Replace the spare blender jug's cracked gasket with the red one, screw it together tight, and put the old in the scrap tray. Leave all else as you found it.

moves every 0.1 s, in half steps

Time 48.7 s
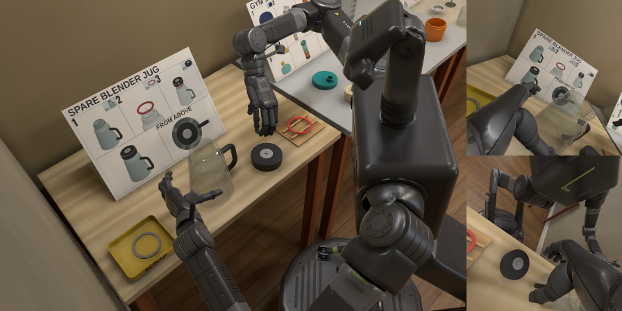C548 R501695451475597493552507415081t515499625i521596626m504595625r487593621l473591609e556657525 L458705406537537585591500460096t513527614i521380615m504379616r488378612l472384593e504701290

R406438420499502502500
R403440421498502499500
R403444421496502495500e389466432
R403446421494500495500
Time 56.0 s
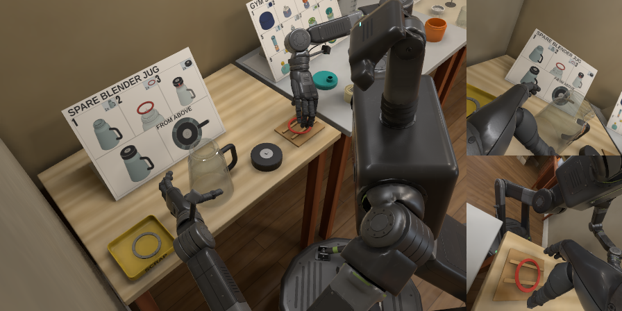C548 R538717481481598492535499406096t515491624i521600626m504603625r487603622l472601604e608660522 L458705406537537585591500460096t513527614i521380615m504379616r488378612l472384593e504701290

hold
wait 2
R497498496
hold
R497498496
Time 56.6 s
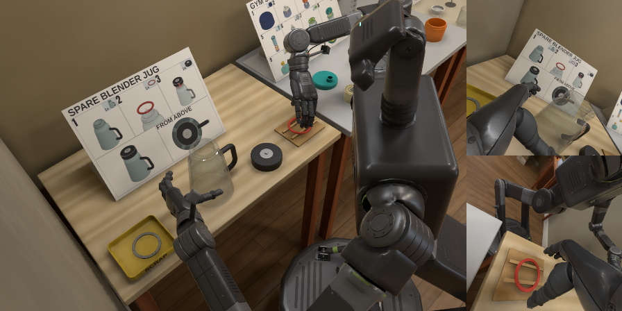C548 R537717481481598492535499406096t515491624i521600626m504603625r487603622l472601604e608660522 L458705406537537585591500460096t513527614i521380615m504379616r488378612l472384593e504701290

hold
hold
hold
R501508498
R500520500
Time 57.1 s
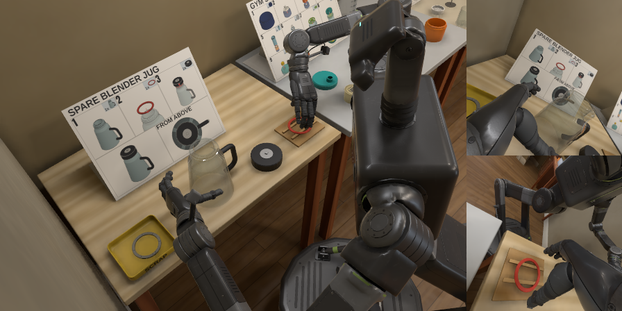C548 R537718480481598492535499406096t515491624i521600626m504603625r487603622l472601604e608660522 L458705406537537585591500460096t513527614i521380615m504379616r488378612l472384593e504701290

R502536501
R502544501
R502542501
R501536498
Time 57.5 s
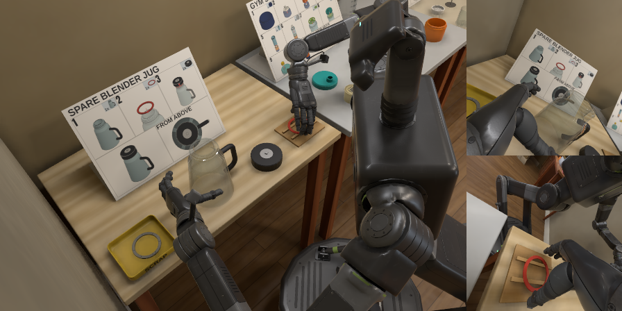C548 R537727481481598492535499406096t515491624i521600626m504603625r487603622l472601604e606660523 L458705406537537585591500460096t513527614i521380615m504379616r488378612l472384593e504701290

R499524497
R499516497502500501500
R500506500
hold
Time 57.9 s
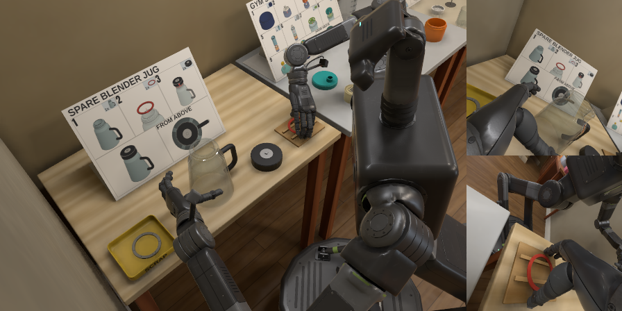C548 R537730481481598493535500406096t515491624i521600626m504603625r487603622l472601604e605660523 L458705406537537585591500460096t513527614i521380615m504379616r488378612l472384593e504701290

hold
Rt500504500i500501499m500497500r500497500l500497501
Rt500506500i500496499m500492500r500495500l500496502
Rt500506500i500493499m500490500r500495500l500495502
Rt500505500m500495500r500495500l500497501
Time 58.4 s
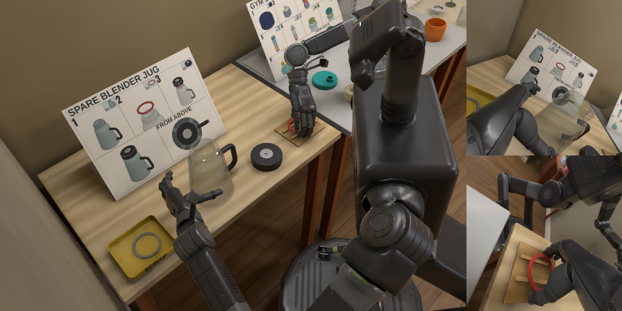C548 R537730481481598493535500406084t515497624i521595626m504596625r487598622l473595607e605660523 L458705406537537585591500460096t513527614i521380615m504379616r488378612l472384593e504701290

Rt500505500m500497500r500495500
Rt500503500i500501500r500496500
Rt500503500i500500501m500498500l499503499
Rt500501500i500499500m500499500
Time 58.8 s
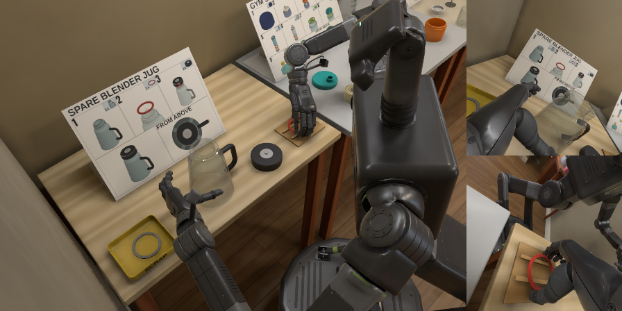C548 R537730481481598493535500406078t515501624i521594625m504593625r487594622l473591608e605660523 L458705406537537585591500460096t513527614i521380615m504379616r488378612l472384593e504701290

hold
hold
hold
Rt500501500i500498500m500498500r500498500l500499500
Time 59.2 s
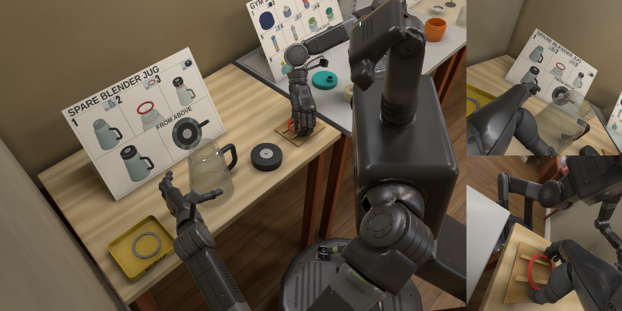C548 R537730481481598493535500406076t515501624i521592625m504593625r487593622l473594608e605660523 L458705406537537585591500460096t513527614i521380615m504379616r488378612l472384593e504701290

Rt500503500m500499500r500493500l500497501
Rl500495501
Rr500495500
Ri500498500m500499500r500497500l499499500
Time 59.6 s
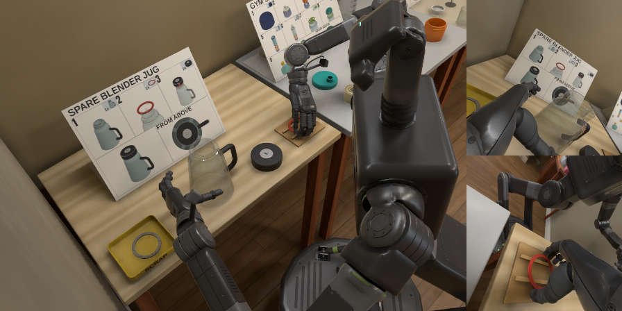C548 R537730481481598493535500406073t515503624i521591625m504592625r487587622l474585610e605660523 L458705406537537585591500460096t513527614i521380615m504379616r488378612l472384593e504701290

R499494497t500502500
R499490497
R501480498m500499500
R501474498
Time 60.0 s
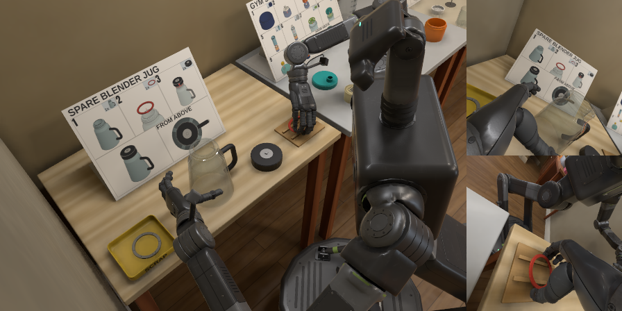C548 R537728481481598493535500406071t516504624i521590625m504591625r487585622l473583611e605660523 L458705406537537585591500460096t513527614i521380615m504379616r488378612l472384593e504701290

R501472498t500502500i500498500m500499500r500499500l499502498
R501474498
R501478498
R499482497r500499500
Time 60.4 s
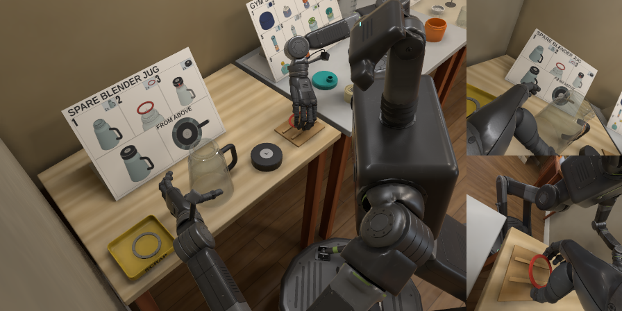C548 R537723481481598493535500406069t515505624i521589625m504590625r487584622l472585609e607659522 L458705406537537585591500460096t513527614i521380615m504379616r488378612l472384593e504701290

Rl500501500
hold
hold
R485486486
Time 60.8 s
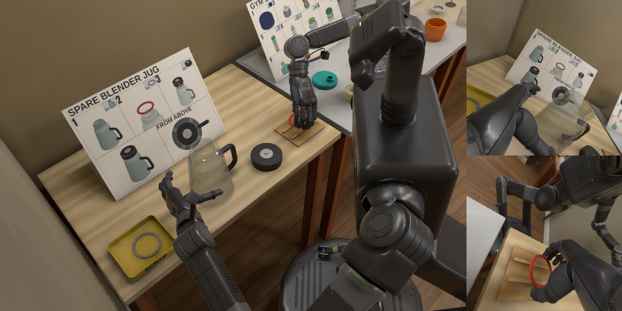C548 R537722481481598493535500406069t515505624i521589625m504590625r487584622l472586609e607659522 L458705406537537585591500460096t513527614i521380615m504379616r488378612l472384593e504701290

R465470471501500503500
R441450452502498505500
R424438438501500507500
R415430429500500509500
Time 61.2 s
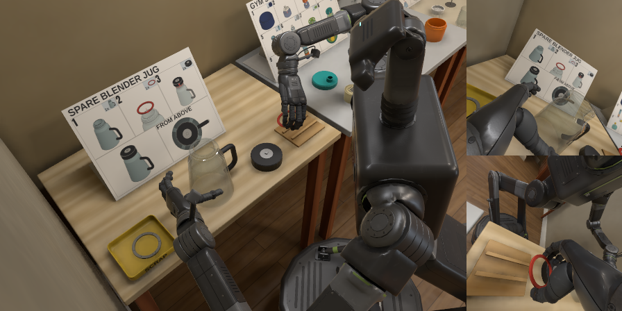C548 R525713471477597493535502407069t515505624i521589625m504590625r487584622l472586609e596661526 L458705406537537585591500460096t513527614i521380615m504379616r488378612l472384593e504701290

R412428426500500509500
R412428426e375492512
R412432426499500506500e373478502
R410434425e370474490 Le499492497
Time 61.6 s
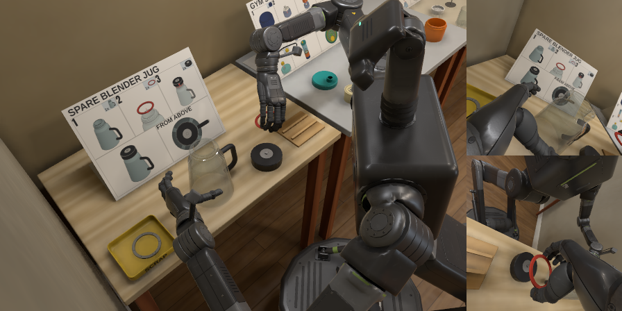C548 R507699457473596493535503407069t515505624i521589625m504590625r487584622l472586609e572659528 L458705406537537585591500460096t513527614i521380615m504379616r488378612l472384593e504701290

R409438424497500505500e373474480
R410440422e376474470
R409444424496498503500e378470458
R408444421e382468449
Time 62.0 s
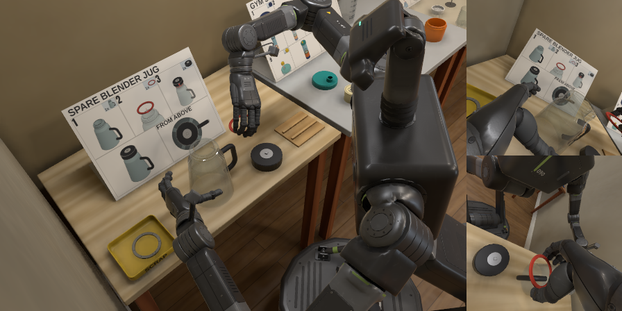C548 R489688442473596492536502407069t515505624i521589625m504590625r487584622l472586609e547653522 L458705406537537585591500460096t513527614i521380615m504379616r488378612l472384593e504700290

R406446420496498500500e389470441
R406446420e395472433
R410450422496500500500e406476429
R427470436496500500500e426484438
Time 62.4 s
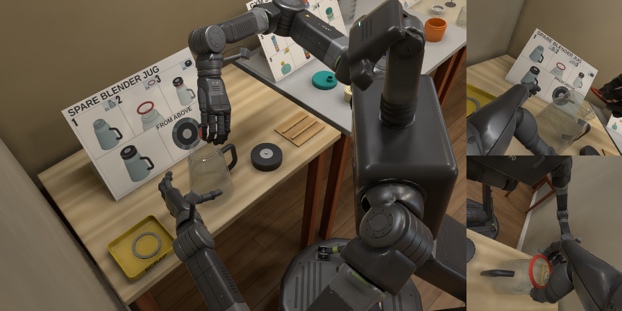C548 R471679427474596489537499407069t515505624i521589625m504590625r487584622l472586609e526648509 L458705406538537585591500460096t513527614i521380615m504379616r488378612l472384593e504700290

R447492455e451492455
R473514477
R490520493
R502516501
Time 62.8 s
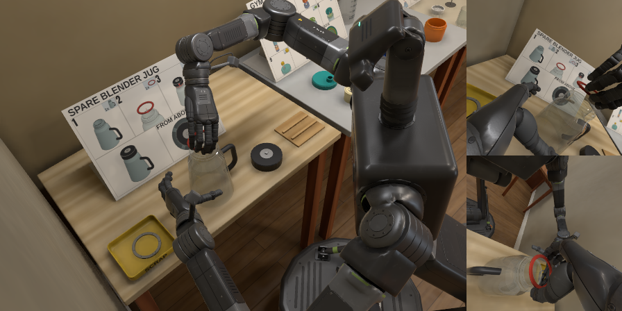C548 R466681422474596488537499407069t515505624i521589625m504590625r487584622l472586609e519647503 L458705406538537585591500460096t513527614i521380615m504379616r488378612l472384593e504700289

R504506502499500502500
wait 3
R502498501
hold
R504498502
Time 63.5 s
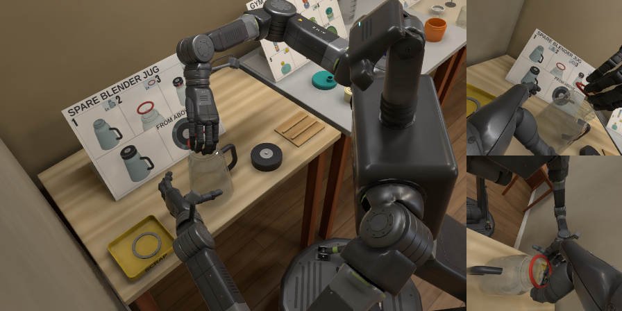C548 R466682423473596488537499407069t515505624i521589625m504590625r487584622l472586609e519648504 L458705406537537585591500460096t513527614i521380615m504379616r488378612l472384593e504700289

R504498502
hold
hold
R502510501
R500522500
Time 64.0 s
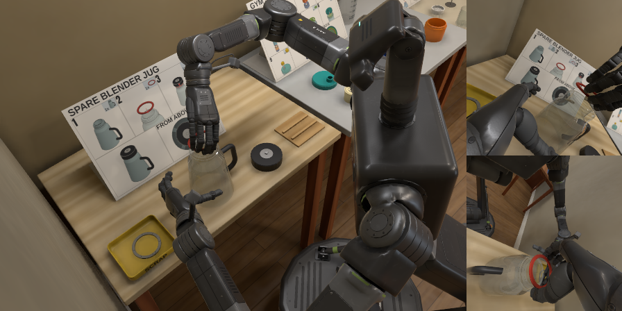C548 R466682423473596488537499407069t515505624i521589625m504590625r487584622l472586609e519648504 L458705406537537585591500460096t513527614i521380615m504379616r488378612l472384593e504700289

R501526498501500503500
R501520498
R503512499
R502508501
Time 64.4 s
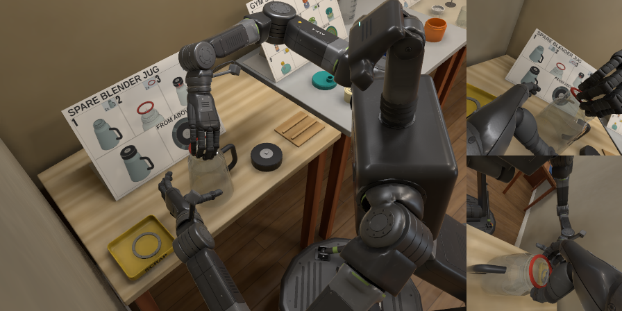C548 R466687423472595488537499407069t515505624i521589625m504590625r487584622l472586609e520651504 L458705406538537585591500460096t513527614i521380615m504379616r488378612l472384593e504700289

hold
hold
Rt500501500
Rt500499500i500501500m500501500r500501500
Rt500498500m500502500r500502500l500502500
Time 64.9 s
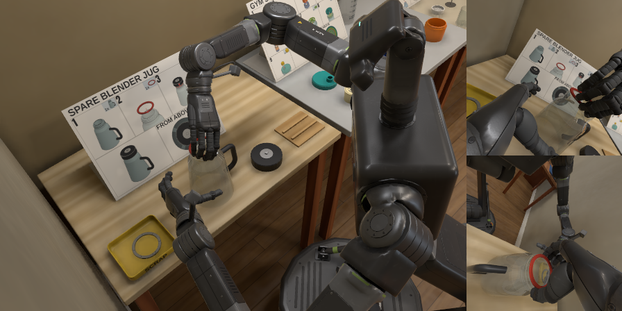C548 R466687423472595488537499407070t515505624i521590625m504590625r487584622l472586609e520651504 L458705406537537585591500460096t513527614i521380615m504379616r488378612l472384593e504700289

Rt500497500i500502500m500503500r500503500l500503500
Rt500497500i500503500m500503500r500503500l501501500
Rt500494500i500505500m500505500r500507500l501503500
Rt500490500i500507500m500509500r500514500l500509497
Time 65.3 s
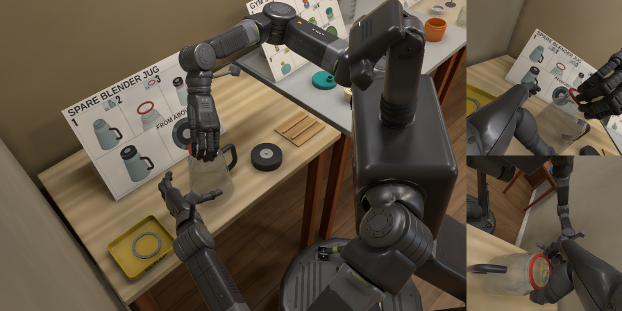C548 R465687423472595488537499407080t515500624i521594625m504595625r487590622l473590609e520651504 L458705406538537585591500460096t513527614i521380615m504379616r488378612l472384593e504700289

Rt500492500i500507500m500506500l500509497
Rl499508496
hold
hold
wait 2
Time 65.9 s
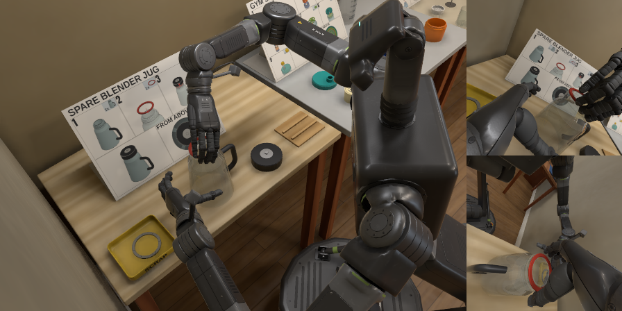C548 R465687423472595488537499407092t515493624i521600625m504600625r487600622l473597606e520651505 L458705406537537585591500460096t513527614i521380615m504379616r488378612l472384593e504700289

R503486499
R504476500
R512472504501498498500
R525480508t500498500i500502500m500502500r500503500l499505498
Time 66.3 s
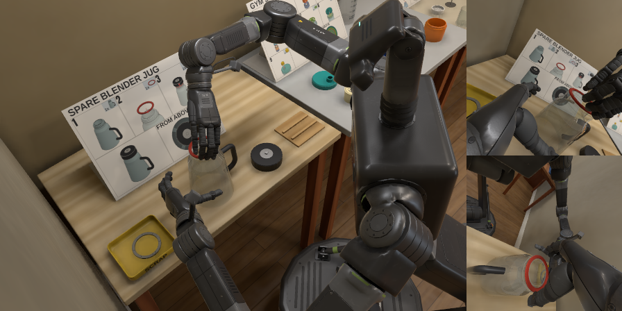C548 R467684423473595488538499407092t515493624i521600625m504600625r487600622l473597606e520650504 L458705406537537585591500460096t513527614i521380615m504379616r488378612l472384593e504700289

R551510519505496496500t500493498i500507498m500508499r500508499l500507496e527500525
R578544529505494494500t500490496i500510496m500511497r500511497l500510494e543514540
R593570539508492488500e552524547
R598578546507492486500e554530544
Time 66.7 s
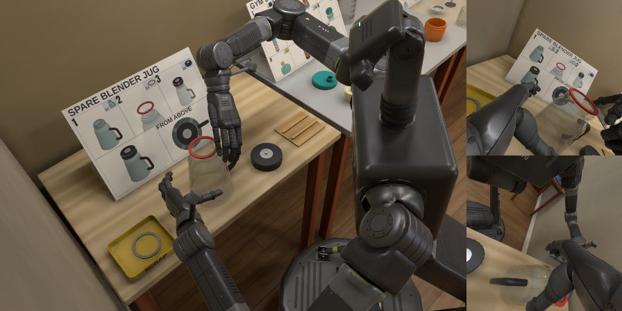C548 R481693429478597491541501409096t515484621i521610621m504611623r487611619l473603603e527652511 L458705406538537585591500460096t513527614i521380615m504379616r488378612l472384593e504700289

R596578554509492482500l499504498e560528544
R595578560510492480500
R590576566509490478500
R585574566510490476500l499503498
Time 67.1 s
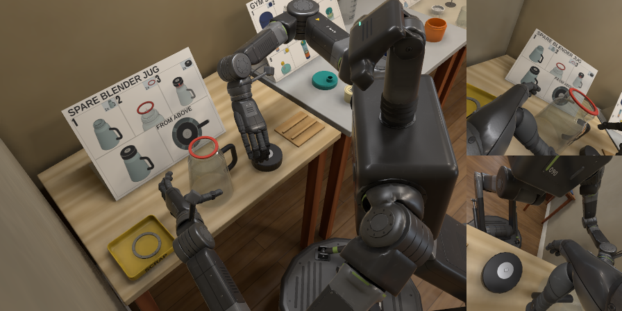C548 R500708441491600496547501412096t515483620i521611621m504611622r487612619l472607601e539658519 L458705406537537585591500460096t513527614i521380615m504379616r488378612l472384593e504700290

R572560557508492480500
R553544541506496485500
R529522522504498493500l500501499
R513508509502498496500
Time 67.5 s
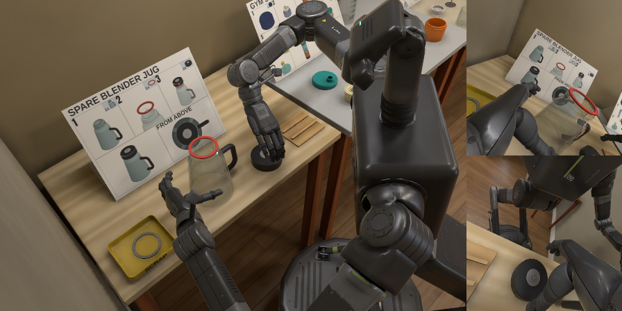C548 R509716449500600499549500413096t515483620i521611621m504611622r487612619l472609599e547662523 L458705406537537585591500460096t513527614i521380615m504379616r488378612l472384593e504700290

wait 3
R501498498
hold
R499498497
hold
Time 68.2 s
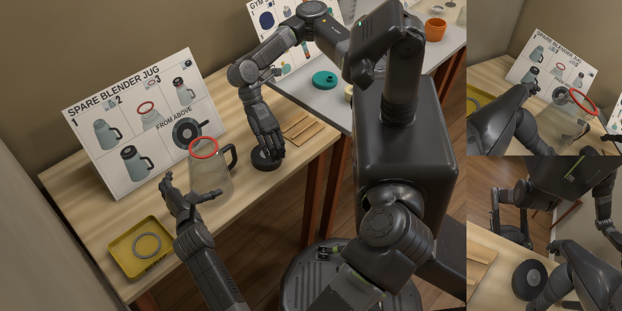C548 R509716449500600499550499413096t515483620i521611621m504611622r487612619l472609599e547662523 L458705406537537585591500460096t513527614i521380615m504379616r488378612l472384593e504700290

hold
hold
R501510498
R501524498
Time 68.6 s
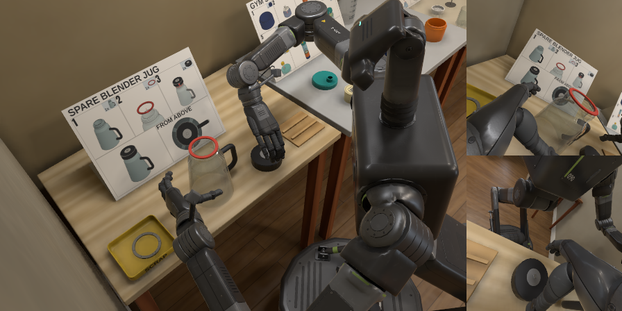C548 R509717449500600499550499413096t515483620i521611621m504611622r487612619l472609599e547662523 L458705406537537585591500460096t513527614i521380615m504379616r488378612l472384593e504700290

R500540500502502501500
R499550502t500503501i500499501m500498501r500498501l500497502e495512497
R497552501t500505503i500496503m500495503r500496503l500495504e493512496
R500548500500500500500e493512496
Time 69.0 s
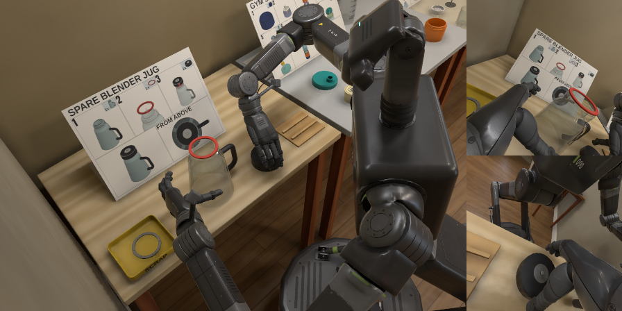C548 R508727449500600500549500413096t515485622i521609623m504608624r487609621l472606601e546664522 L458705406537537585591500460096t513527614i521380615m504379616r488378612l472384593e504700290

R503536499t500504502i500495503m500496502r500496502
R503524499t500505501i500495501r500493501l501496503
Rt500514504i500491503m500496501r500493500
R500504500t500526505i500487504m500493501
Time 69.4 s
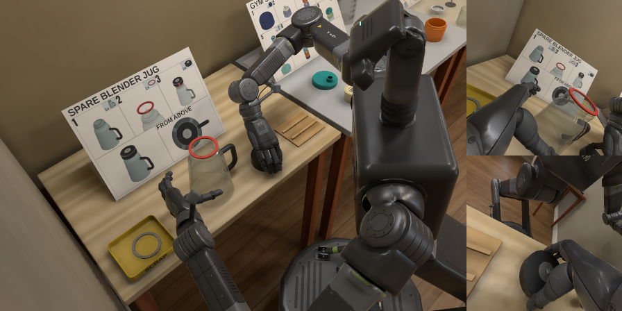C548 R508731449500600500549500413096t515488623i521603625m504604626r487602622l473600605e545666522 L458705406537537585591500460096t513527614i521380615m504379616r488378612l472384593e504700290

Rt501535504i500484504m500491501
hold
Rt501536504i499480504m500492500r500497500l499499501
R504504497t500533503i498479504
Rt500532503m500492500
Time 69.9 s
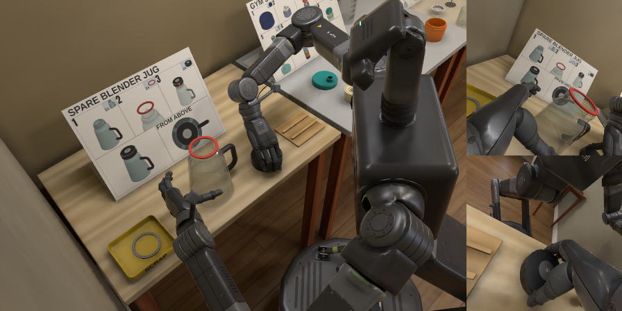C548 R508731449500600500549500413094t515492624i521603625m504601626r487598622l472598606e545666522 L458705406538537585591500460096t513527614i521380615m504379616r488378612l472384593e504700290

R504502497
R504494497
R503484499
R501466498
R498448495
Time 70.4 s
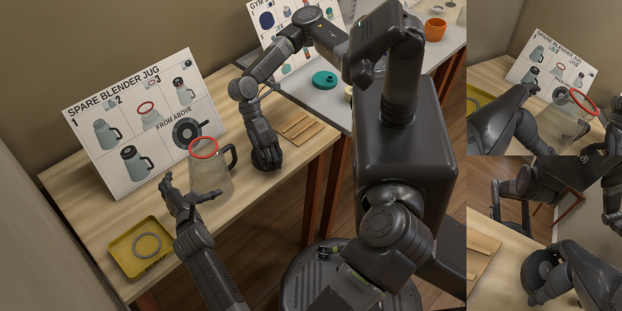C548 R508729449500600500549500413092t515495625i521601626m504601626r487598622l472598606e546665522 L458705406538537585591500460096t513527614i521380615m504379616r488378612l472384593e504700290

R490430484499498502500t501531503i499481503m501487500r500494501l500499501
R482418473500494504500
R469402459498490508500e456462480
R462394451500490509500e445452472
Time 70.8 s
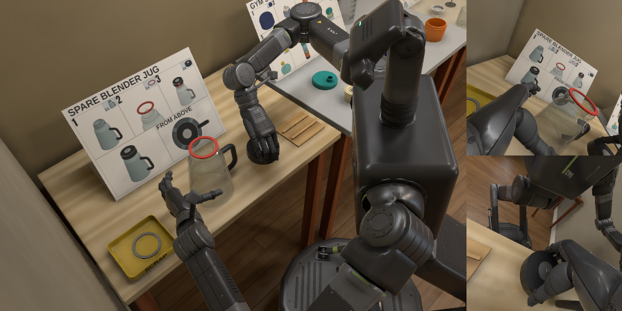C548 R505714445497600500552501414093t515493625i521601626m504601626r487597622l472596607e541660520 L458705406537537585591500460096t513527614i521380615m504379616r488378612l472384593e504700290

R459386448499490511500m501488500r501497500
R459386445499488511500
R453388447498488508500
R446396448499488506500e433452443
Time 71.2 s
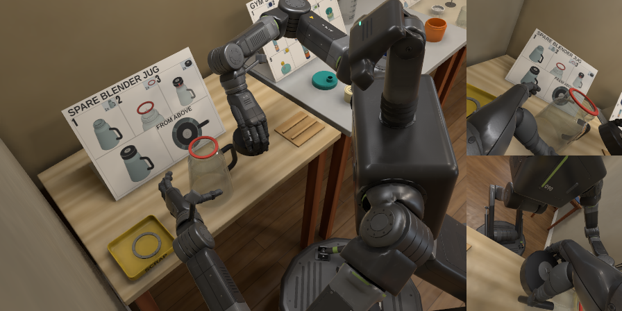C548 R496692434491600498558504419093t515493625i521601626m504601626r487597622l472595607e529651513 L458705406537537585591500460096t513527614i521380615m504379616r488378612l472384593e504700290

R428412452500488500500e429452432
R412430457502486496500t499532502r500496500e421462417
R395452464503486490500e414476400
R388468469505486487500e418482388
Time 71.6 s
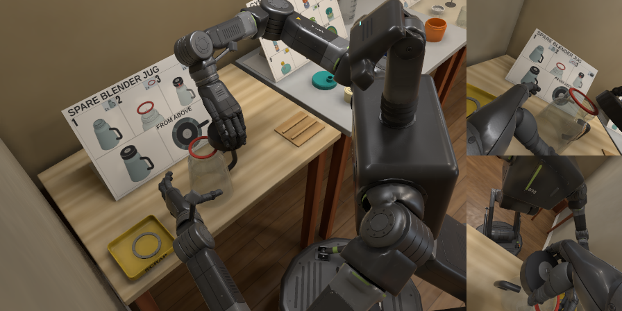C548 R479678426494600498565503424092t515494625i521601626m504601626r487597621l472595607e514644497 L458705406537537585591500460096t513527614i521380615m504379616r488378612l472384593e504700290

R410494478504490488500r501495501
R442514486504494493500
R475518496
R494508499
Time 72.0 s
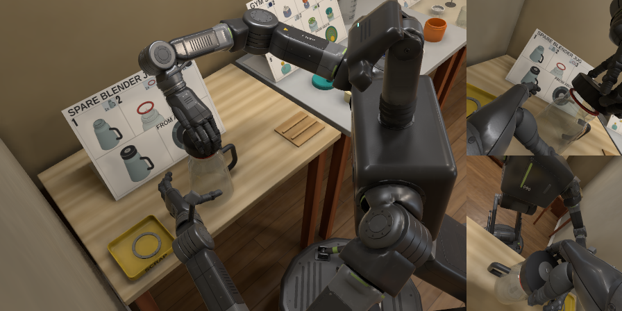C548 R466679422501600500569500428091t515494625i521600626m504601626r487596622l472595607e505644483 L457705406538536585591500460096t513527614i521380615m504379616r488378612l472384593e504700289

hold
hold
R502498501500498500500
hold
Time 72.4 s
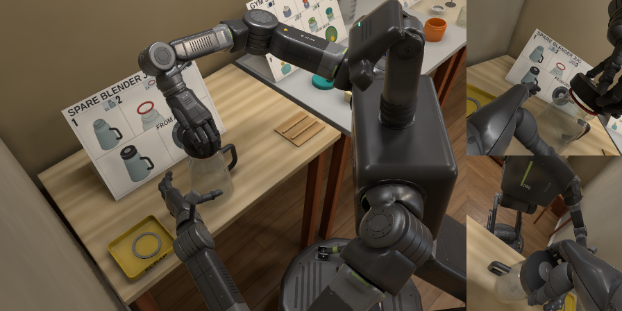C548 R465679422500600500569500428091t515494625i521600626m504601626r487596622l472595607e505644483 L458705406537537585591500460096t513527614i521380615m504379616r488378612l472384593e504700289

hold
R503514504498500499500 L507502513
R504528506495500497500 L514508525
R503536508 L521516542500498500500
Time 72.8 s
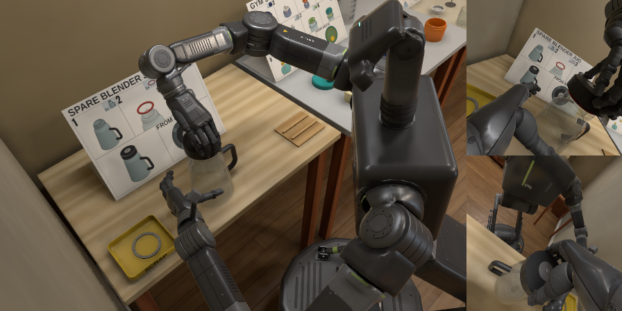C548 R466682423501600499570499428091t515494625i521600626m504601626r487596622l472595607e505646484 L459706408538537585591500460096t513527614i521380615m504379616r488378612l472384593e504700291

R502528505 L524518550501498498500t502498502i500502502m500502502r500503502l500503502
R504520502 L524518553t502496503i500505503m500505503r500505504l500503503
R504512500 L522516545i500505503m500505503
R502506501t499530502i498483502r500496500 L516514535t500496502i500504503m500504503r500504502
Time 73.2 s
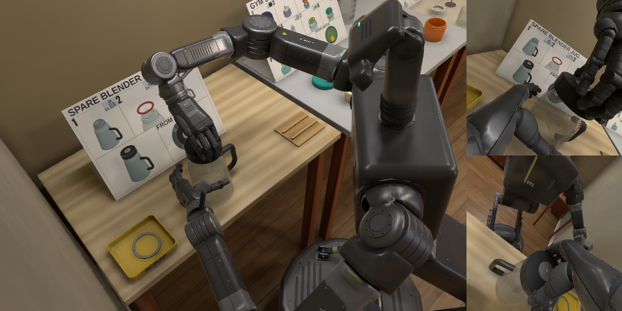C548 R466686423501600498570497428091t515494625i521600626m504600626r487596622l472595607e505649485 L463709417537536586592500460096t515524617i521384617m504383619r488382616l472388597e502704297

L510510523i500503503m500504503r500505503l500502501
L507504513t500498501i500504503m500504503r500505503l500504503
Lt500497502i500507504m500505503r500504503l500504503
Rt499530503m501488501r501495501 Lt500497502i500508504m500505503r500505503l500505504
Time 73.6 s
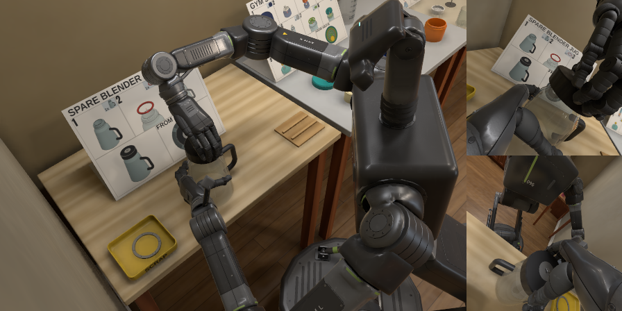C548 R466686423501600497570497428091t515494625i521600626m504600626r487596622l472595607e505649485 L464711420537536586592500460096t515520618i521388621m504388622r488388619l472391599e502706299

Lt500497502i500507503m500505503r500505503l500505503
Lt500497502i500502501m500505502r500506502l500506504
Lt500495502m500505501r500506501
Lt500495503m500501500r500501500l500501501
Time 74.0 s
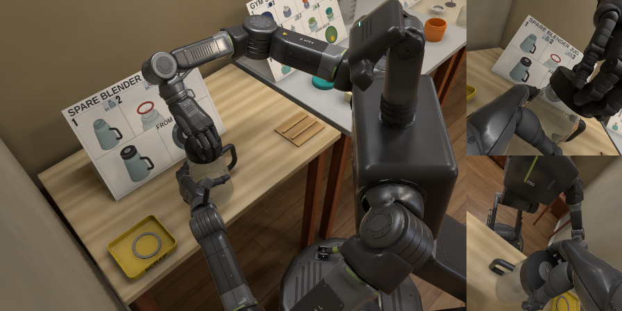C548 R466686423501600497570497428092t515493625i521600625m504600626r487596622l472595607e505649485 L464711420537536586592500460096t515516621i521390623m504393625r488393621l472397603e502706299

Lt500495502r500499500l500501501
Li500505502m500501500r500503501
Lt501484503i500512504m500506501r500503501
Lt501473503i500519505m500510501r500505501
L504498502t501469503i500520505m500511501
Lt501467504i500523505m500516501r500505501l500501501
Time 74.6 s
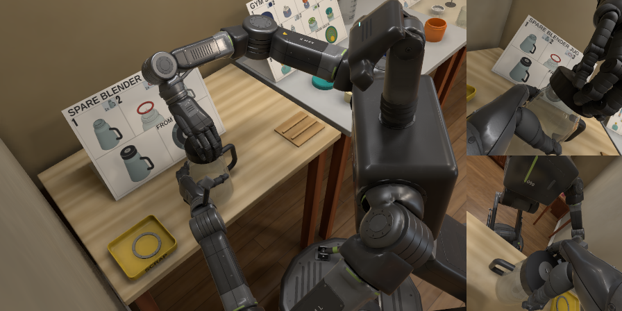C548 R466686423501600498570498428092t515493625i521600626m504600626r487596622l472595607e505649485 L464711420537536586592500460096t515512623i521394624m504393625r488392621l472398604e502706299

R501506498501508498500 Lt501464505l500505502
R503506499501544498500e522496536
R504506497501582498500t498530503i498485503m501487501r500496501 Li500520504r500507502
R504506497500608500500e563488587
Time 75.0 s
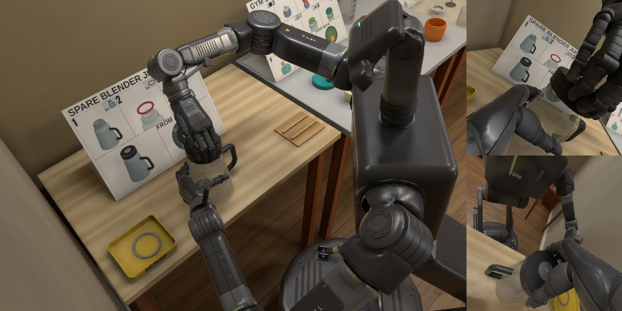C548 R466686423501600498549498413092t515493625i521600626m504600626r488596622l472595607e509648491 L464711420537536586592500460096t515513623i521395624m504394625r488393621l473403606e502706299

R505506496500612500500 L505498503500498500500
R503506495500610500500e566470565 L505498503
R501508494498608499500
R500506496498600499500e549446527
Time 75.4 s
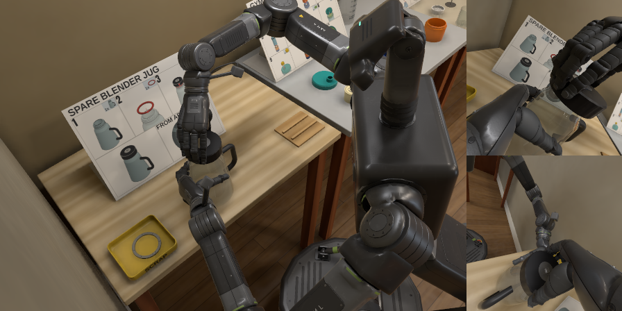C548 R466686422499600498478498402093t515493624i521600626m505600626r487596622l472595607e521642504 L464711420537536586592500460096t515513623i521395624m504394625r488394621l472403606e502706299

R500506496500592500500t499530503i498485502m501488500r501497500
R500506496500582500500
R499506497500578500500e516434481
R499506497500578500500
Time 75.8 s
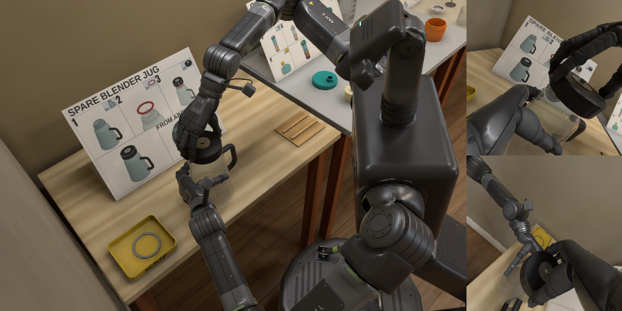C548 R466686421498600498429497430092t514492624i521599626m505600626r488596622l472595607e527630504 L464711420537536586592500460096t515513623i521395624m504394625r488394621l472403606e502706299

R499506497500578500500
R499506497500586500500
R496506498500594500500t502530503m500488501e474448433
R496506498500604500500 Lt500463505i499519504l499499500
